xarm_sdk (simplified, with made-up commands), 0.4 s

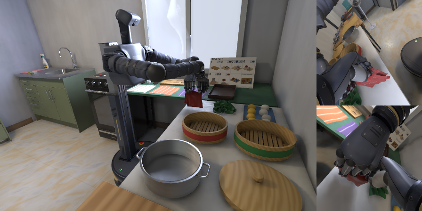R 543 67 140, 0 -1 -100, 12 99 -1, 0, tips 15 43 122, 20 58 125, 4 57 125, -12 53 122, -28 55 109. L 456 79 140, 0 0 -100, 11 99 0, 0, tips 14 -45 122, 20 -58 125, 3 -56 125, -13 -53 122, -28 -54 109. Base. Camera 708 -1027 521, -38 84 -39, 92 38 -8
right.set_servo_cartesian([543.1, 66.7, 140.2, -179.7, 0.1, 173.0])
right.set_gripper_position(0)
right.move_thumb(15.4, 43.4, 122.2)
right.move_index(20.2, 58.4, 124.9)
right.move_middle(4.0, 57.3, 124.7)
right.move_ring(-12.1, 53.2, 121.8)
right.move_little(-27.8, 54.9, 109.1)
left.set_servo_cartesian([455.9, 79.4, 139.7, 179.9, -0.2, 173.4])
left.set_gripper_position(0)
left.move_thumb(13.8, -45.0, 121.7)
left.move_index(20.0, -58.1, 125.4)
left.move_middle(3.3, -56.3, 124.7)
left.move_ring(-12.9, -52.6, 121.8)
left.move_little(-27.9, -54.4, 109.1)
base.move(0.0, 0.0, 0.0)

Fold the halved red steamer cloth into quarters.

right.set_servo_cartesian([540.5, 50.6, 144.0, -179.7, 0.0, 173.0])
right.move_thumb(18.9, 67.2, 110.1)
right.move_index(19.8, 42.7, 118.7)
right.move_middle(4.4, 50.3, 121.8)
right.move_ring(-12.1, 53.6, 121.9)
left.set_servo_cartesian([452.0, 64.0, 143.6, 179.9, -0.2, 173.4])
left.move_thumb(18.8, -68.1, 109.8)
left.move_index(19.6, -40.9, 118.4)
left.move_middle(4.3, -49.7, 121.5)
left.move_ring(-12.8, -52.5, 121.7)
left.move_little(-27.8, -54.3, 109.1)
